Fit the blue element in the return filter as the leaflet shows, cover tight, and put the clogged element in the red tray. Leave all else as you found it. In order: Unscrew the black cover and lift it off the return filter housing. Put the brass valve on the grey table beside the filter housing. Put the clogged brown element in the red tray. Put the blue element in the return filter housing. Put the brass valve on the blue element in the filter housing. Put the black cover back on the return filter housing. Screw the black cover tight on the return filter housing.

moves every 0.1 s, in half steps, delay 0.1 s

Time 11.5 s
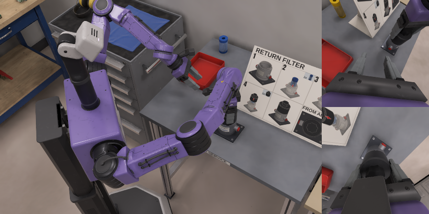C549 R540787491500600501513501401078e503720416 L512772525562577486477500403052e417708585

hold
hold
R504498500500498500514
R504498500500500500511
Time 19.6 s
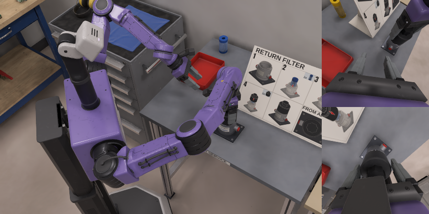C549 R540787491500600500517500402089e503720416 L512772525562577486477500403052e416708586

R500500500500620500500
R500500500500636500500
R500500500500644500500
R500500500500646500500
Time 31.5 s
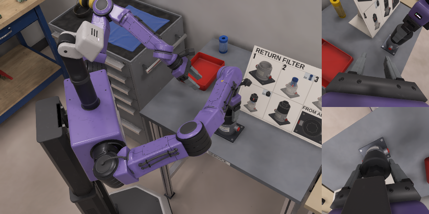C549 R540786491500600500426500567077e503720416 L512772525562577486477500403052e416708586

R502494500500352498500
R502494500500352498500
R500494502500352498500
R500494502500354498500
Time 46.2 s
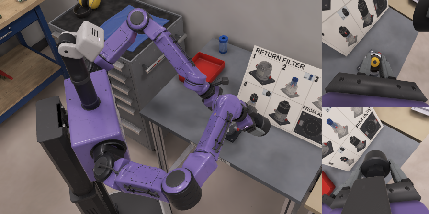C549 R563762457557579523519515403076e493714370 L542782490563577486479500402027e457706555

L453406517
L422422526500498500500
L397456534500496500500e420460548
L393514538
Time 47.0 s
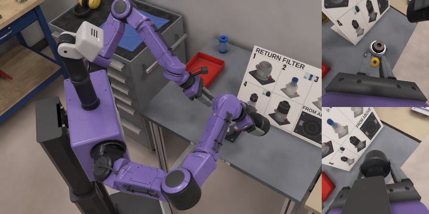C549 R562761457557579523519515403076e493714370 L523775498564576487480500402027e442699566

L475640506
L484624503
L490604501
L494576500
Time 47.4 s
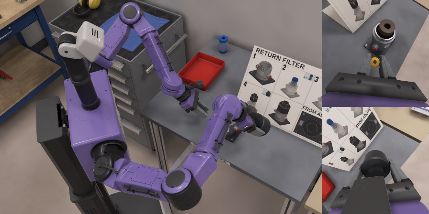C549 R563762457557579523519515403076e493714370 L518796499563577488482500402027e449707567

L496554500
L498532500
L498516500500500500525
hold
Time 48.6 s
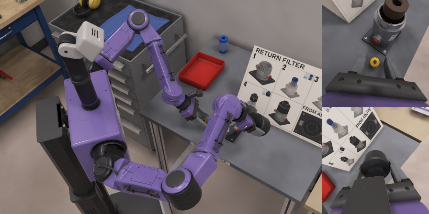C549 R562762457557579523519515403076e493714370 L518807499563577488481500402052e453714566

L504410498
L510384497500500500520
L525368490
L544368481500502500500
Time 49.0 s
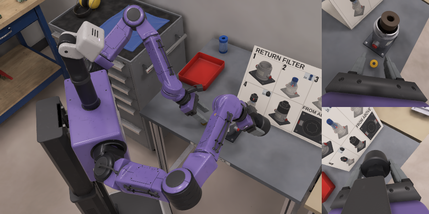C549 R563762457557579523519515403076e493714370 L518797499563577488482500402061e449708567

L572384471500504500500
L597410463e520472449
L609456458500504500500
L609502458500504500500
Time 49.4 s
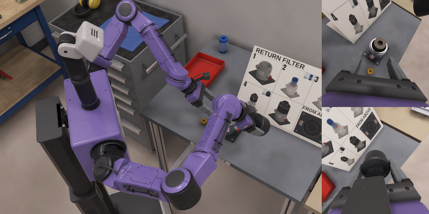C549 R562762457557579523519515403076e493714370 L527779496563577487480500402072e446700563

L583542468
L551562482
L523562492500502498500
L506552498
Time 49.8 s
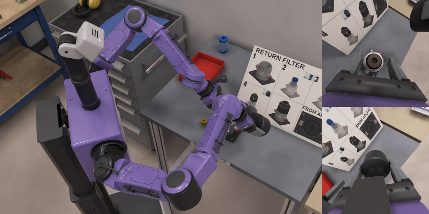C549 R563762457557579523519515403076e493714370 L542782490562577487479500402072e457705554

L500534500
hold
hold
L498502500500500500460
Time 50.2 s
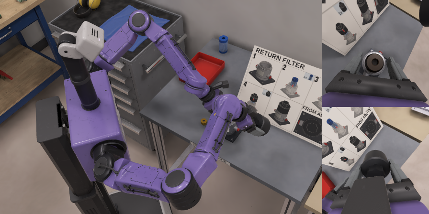C549 R562762457557579523519515403076e493714370 L543787490563577486478500402072e458707554

L498500500500500500460
L498500502500500500460
L500500502500500500490
L500500500500500500490
L500500500500500500490
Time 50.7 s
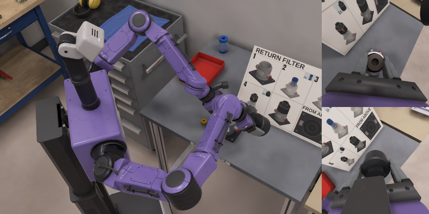C549 R562762457557579523519515403076e493714370 L543788490563577486478500402042e458707554

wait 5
L500474500
L500446500
L500408500
L498382504
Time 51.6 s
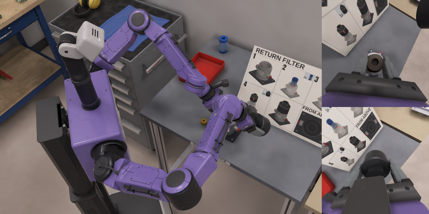C549 R563762457557579523519515403076e493714370 L543784490562577486478500402042e457706554

L493368516500496500500
L488370533500492500500
L479404571500484500500
L468448604500478500500
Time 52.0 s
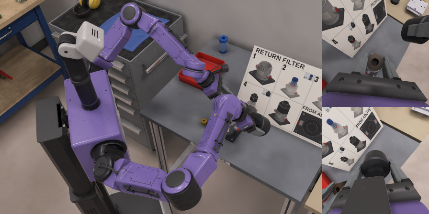C549 R562762457557579523519515403076e493714370 L542765493563577488480500402042e451700556

L462486632500472500500e427486563
L459508645500468500500e427494567
L457516649500468500500e425502565
L457520649500466500500e425508565
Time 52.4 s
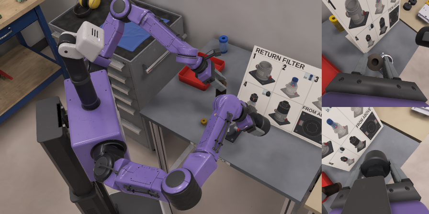C549 R562762457557579523519515403076e493714370 L537761512564576496494500400042e441697565

L457522649500466500500e425516561
L455524651500466500500e428520557
L455526651500466502500
L455526651500466502500
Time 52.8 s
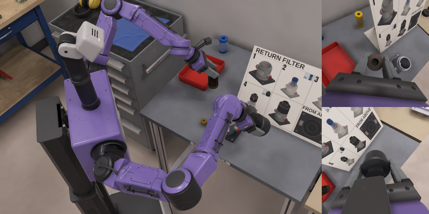C549 R562762457557579523519515403076e493714370 L530764534564576507511500401042e429699575

L455524651500466500500
L455526649502466500500
L455536645502468500500
L458552637502468500500
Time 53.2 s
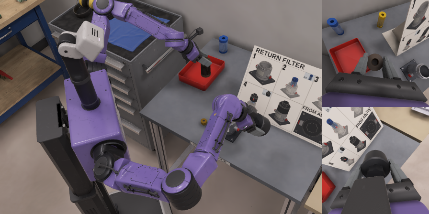C549 R562762457557579523519515403076e493714370 L523768557562576518528500404042e418704583

L463578618500474500500
L471598594500478500500
L479606563
L487598535
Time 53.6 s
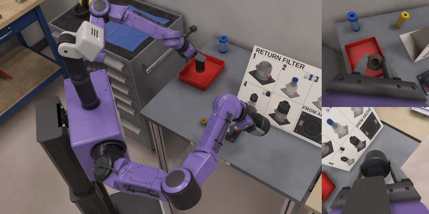C549 R562762457557579523519515403076e493714370 L518779575559576526541499409042e411711588

L493576516
L496556504
L498532500
L498518500500500500530
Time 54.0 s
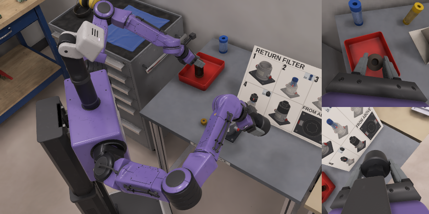C549 R563762457557579523519515403076e493714370 L517791578558577527543500410042e412716590

hold
L498502500
hold
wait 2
L500476500
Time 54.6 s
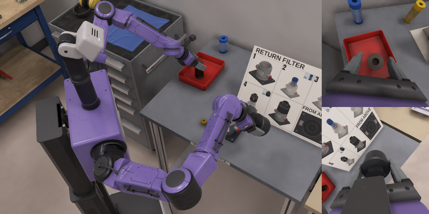C549 R562762457557579523519515403076e493714370 L517792578558577527543500410072e413716590

L502450502
L511422515500498500500
L524410532502496498500
L546432562502492496500
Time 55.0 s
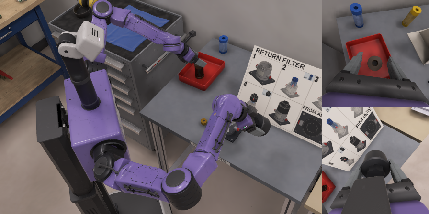C549 R562762457557579523519515403076e493714370 L518785579558576528543500410072e411715590

L564464587504490494500
L578496606504490494500
L584510615505490492500
L585518619505488492500
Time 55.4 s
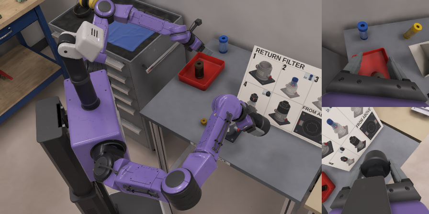C549 R562762457557579523519515403076e493714370 L527779591558575532547500412072e415713588

L585518619505488490500
L582518614505488492500
L578518608505490492500
L563514591505492492500
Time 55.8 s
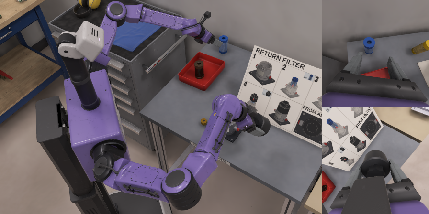C549 R562762457557579523519515403076e493714370 L542783611559572537553500415072e430717585

L549512570504494494500
L529506542
hold
L505500508500498498500
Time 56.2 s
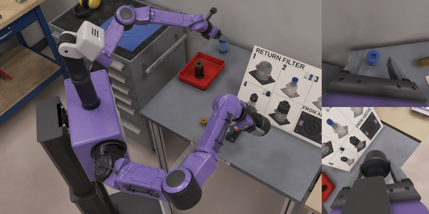C549 R563762457557579523519515403076e493714370 L548784620559570540555500417072e435720584

hold
hold
hold
hold
hold
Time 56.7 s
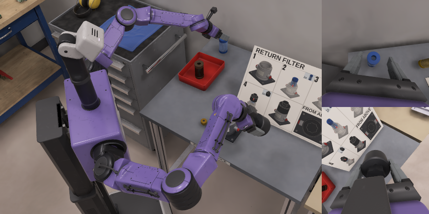C549 R562762457557579523519515403076e493714370 L548784620559570540556500417072e436721583

L508518507
L515538515
L521552520
L522552522
L517538515
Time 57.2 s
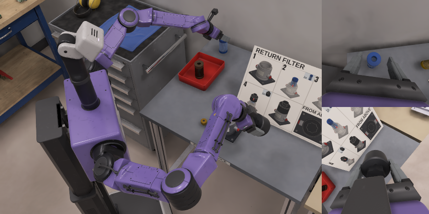C549 R562762457557579523519515403076e493714370 L550789622559570540556500417072e441725582

hold
hold
hold
hold
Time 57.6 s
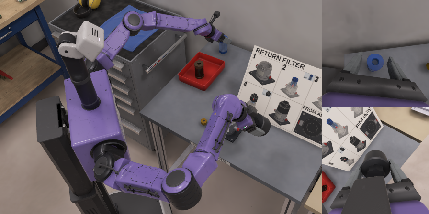C549 R563762457557579523519515403076e493714370 L552793624559570540556500417072e442727582

L500500498500500498460
L500500500500500500460
L498498500500500500460
L498498500500500500490
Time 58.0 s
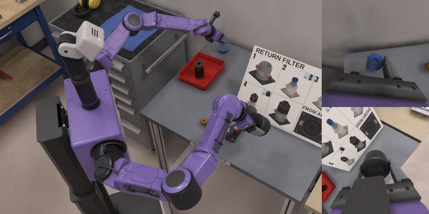C549 R562762457557579523519515403076e493714370 L552793624560570540556500417045e442727582

L498498500500500500490
L498498500500500500490
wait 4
L500474498
L500448494502502500500
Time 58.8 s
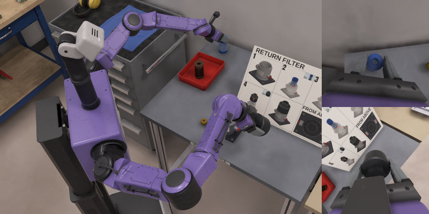C549 R562762457557579523519515403076e493714370 L552793624559570540556500417045e442727582

L500414478502504498500
L495398456500508500500
L494404421500514500500
L490424391500518500500
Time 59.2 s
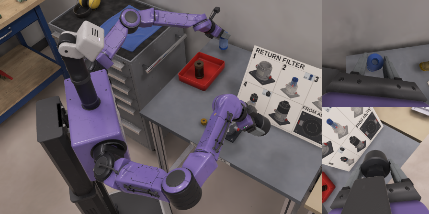C549 R563762457557579523519515403076e493714370 L552783621560569540554500416045e440723582

L490450367500522500500
L489468355500524500500
L489478349500526500500e479460492
L487482347500528500500
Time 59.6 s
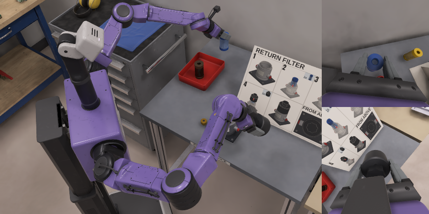C549 R562762457557579523519515403076e493714370 L551774604564569533546501411045e434715582

L487484345498528502500
L485484344498528502500
L487484345500528502500
L488486343500528500500
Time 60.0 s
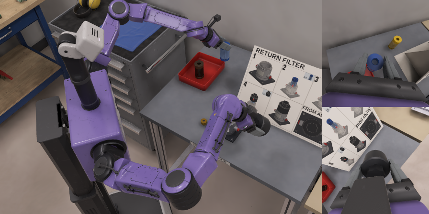C549 R562762457557579523519515403076e493714370 L549770578568569523531500405045e432709580

L488484343500528500500
L487484345500528500500
L485484344500528500500
L485484346500528500500
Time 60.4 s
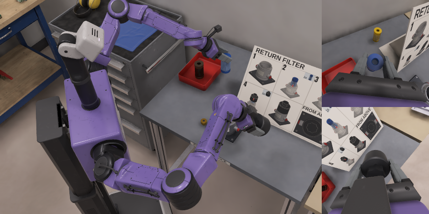C549 R562762457557579523519515403076e493714370 L548768554571569513517501401045e434705576

L485484346498528500500
L485484346498528500500
L487484345498528500500
L485484344500528500500
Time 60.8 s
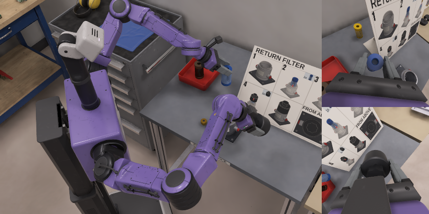C549 R562762457557579523519515403076e493714370 L546766534572569504504501400045e437702573

L485484346500528500500e538476445
L485484348500528500500
L485490352500526500500
L486500363500524500500
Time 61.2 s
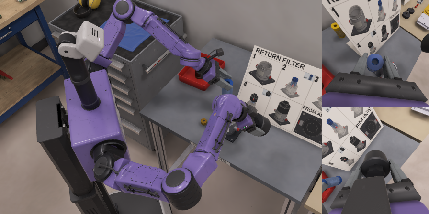C549 R562762457557579523519515403076e493714370 L544764510572569493490501401045e443699565

L490518395500518500500
L493530431498512500500
L495528464
hold
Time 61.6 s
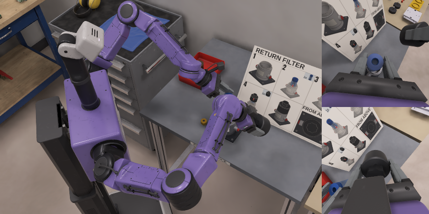C549 R562762457557579523519515403076e493714370 L543765492571569486480501402045e449698557

L496508496500502500500
hold
hold
hold
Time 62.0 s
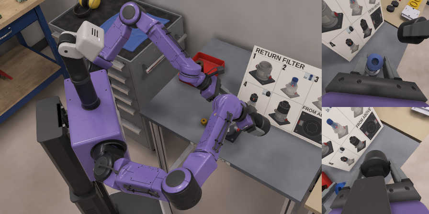C549 R562762457557579523519515403076e493714370 L542768490570569484478500402045e450699557

L500524500
L500550502
L500574500
L500584500
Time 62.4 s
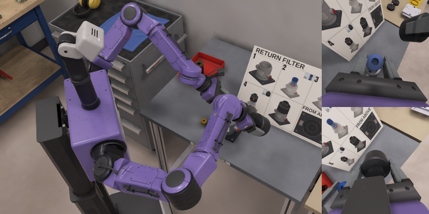C549 R562762457557579523519515403076e493714370 L542773490570570485478500402045e452701556

L500578500
L498566500
L498554500
L498544500
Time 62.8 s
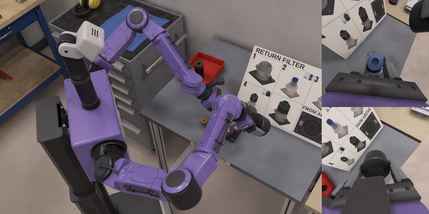C549 R563762457557579523519515403076e493714370 L543783490570570485478500402045e456706556

L498530500
L498518500500500500525
hold
hold
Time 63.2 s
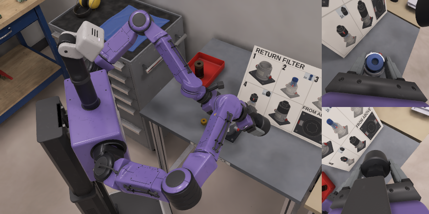C549 R562762457557579523519515403076e493714370 L543788490570569484478500402070e458709556

L500500500
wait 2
L500474502
L496448502500500500482
L481412507500498502500
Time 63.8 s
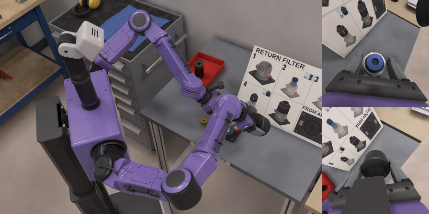C549 R563762457557579523519515403076e493714370 L543787490570570484478500402070e458709556

L461394511502498504500
L430396523501498508500e422432528
L403418531501498510500
L387468538503498512500
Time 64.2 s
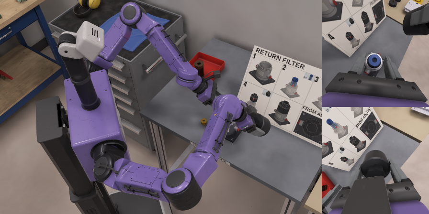C549 R563762457557579523519515403076e493714370 L537772492569571485479500402052e450701558

L383522539503496512500
L397574534503496512500
L420610528
L445630518501498508500
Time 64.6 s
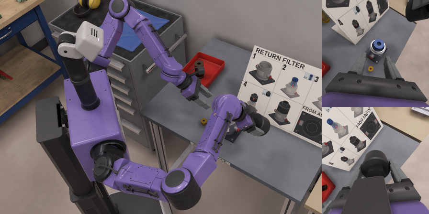C549 R562762457557579523519515403076e493714370 L519777499565575488481500402052e440697566

L465632509
L480614504
L490588501
L494554502
